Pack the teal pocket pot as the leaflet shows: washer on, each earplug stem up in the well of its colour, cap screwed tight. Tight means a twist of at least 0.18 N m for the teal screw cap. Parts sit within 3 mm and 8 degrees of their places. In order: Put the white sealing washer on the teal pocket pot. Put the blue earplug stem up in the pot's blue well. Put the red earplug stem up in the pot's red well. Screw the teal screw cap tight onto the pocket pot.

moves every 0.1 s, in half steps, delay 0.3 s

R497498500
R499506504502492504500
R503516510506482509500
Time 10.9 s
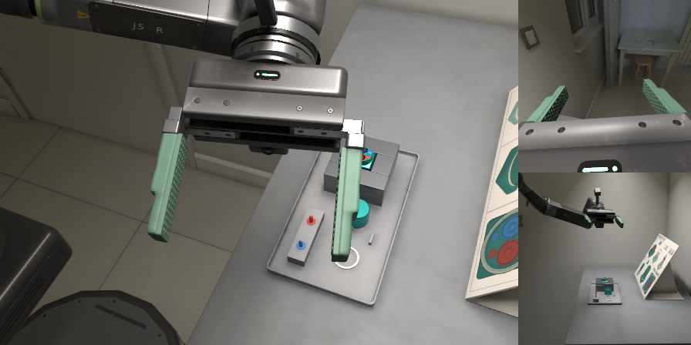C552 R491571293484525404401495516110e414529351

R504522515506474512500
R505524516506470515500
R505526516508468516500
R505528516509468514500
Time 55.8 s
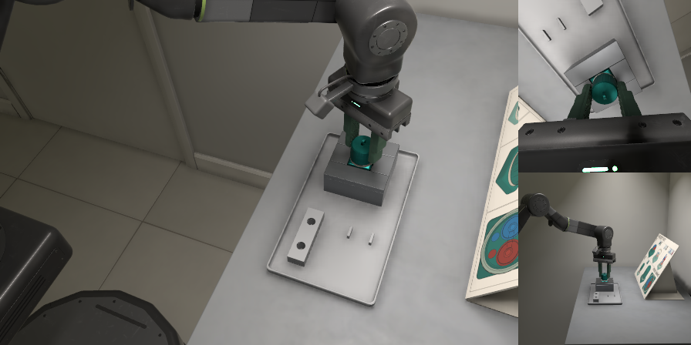C552 R526649376500600500443500582036e440553371

R496498499500602500500
R496498499502602501500
R496498499502602501500
R497498500500602500500
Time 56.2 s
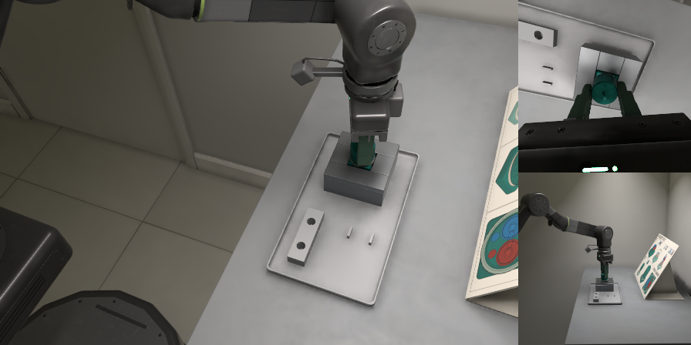C552 R525649376501600500508500600036e440553371

R497498500500602500500
R497498500500602500500
R497498500500602500500
R497498500500602500500
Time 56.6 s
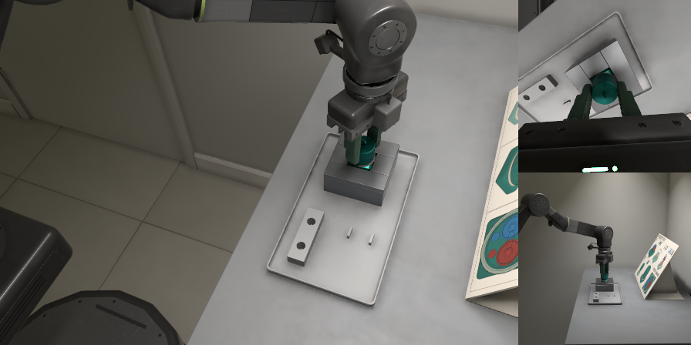C552 R525649376500600499582500557036e440553371

R497498500501602498500
R497498500501602498500
R497498498500602500500
R498498499500602500500
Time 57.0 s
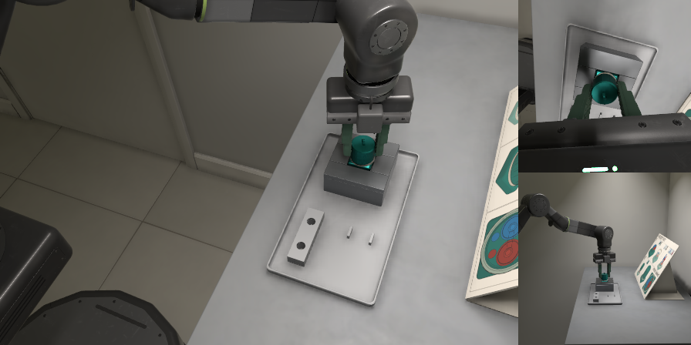C552 R525649376500600499598500483036e440554371

R497498500500594500500
R497498500501558498500
hold
R498498499500502500500
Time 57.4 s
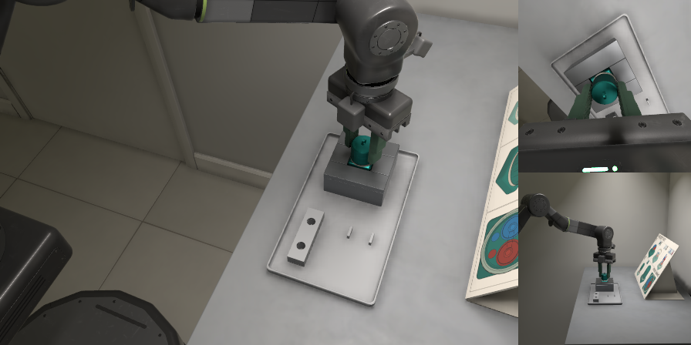C552 R525649376499600500558500419036e440554371

hold
hold
R498498499500500500510
R497498500500500500507
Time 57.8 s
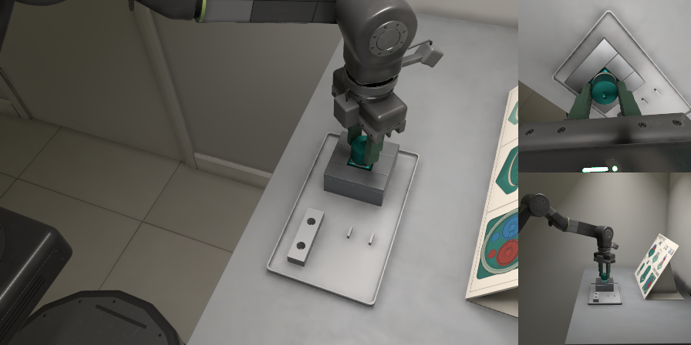C552 R525649376500600500544500410036e440554371

hold
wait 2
R497498498
R497498498501494498500
R498498499501458498500
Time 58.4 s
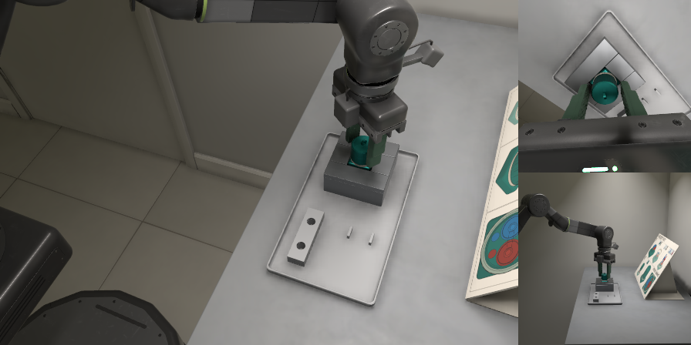C552 R525649376499600500544500410045e440554371

R498498499500418500500
R498498499500400500500
R497498500500398500500
R496498499500398500500
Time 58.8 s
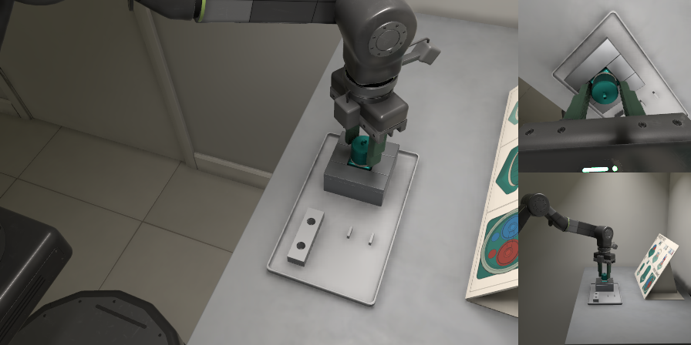C552 R525649376500600500550500413043e440554371

R497498498500398500500
R498498499500398500500
R498498499500398500500
R497498500500400500500
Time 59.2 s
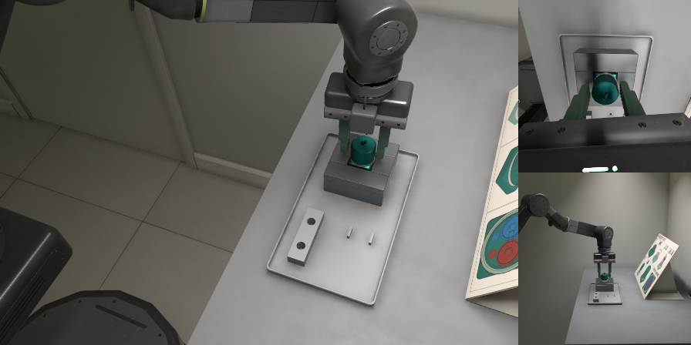C552 R525650376500600500596500470043e440554371

R498498499500400500500
R498498499500398500500
R497498498500398500500
R496498499500398500500
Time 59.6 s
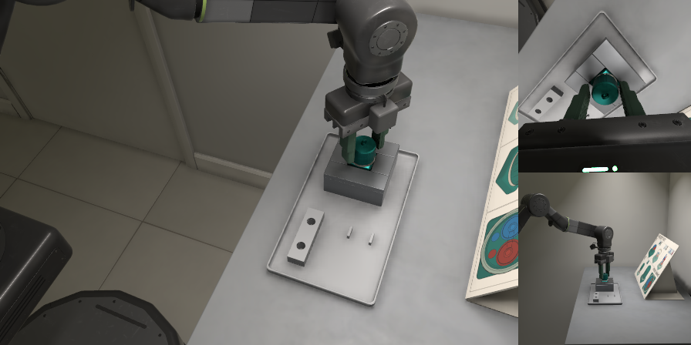C552 R525650376500600500584500555043e440554371

R497498500500398500500
R497498500500398500500
R498498499500398500500
R498498499500398500500
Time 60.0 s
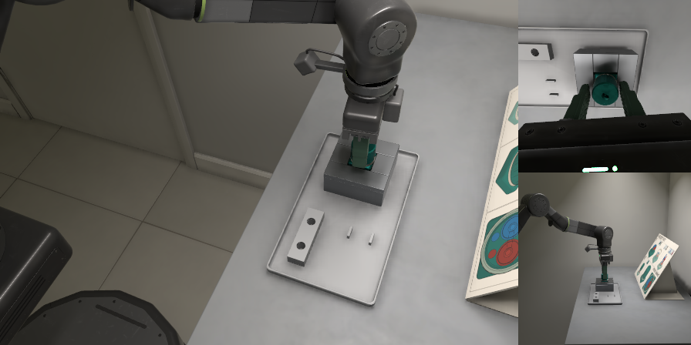C552 R525650376500600500521500598043e440554371

R497498498500400500500
R496498499500400500500
R497498500500398500500
R498498499500398500500
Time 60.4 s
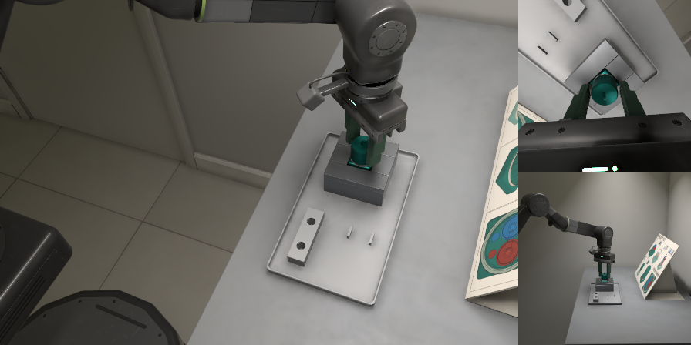C552 R525650376500600500454500589043e440554371

R498498499500398500500
R498498499500398500500
R497498500500398500500
R496498499501398498500
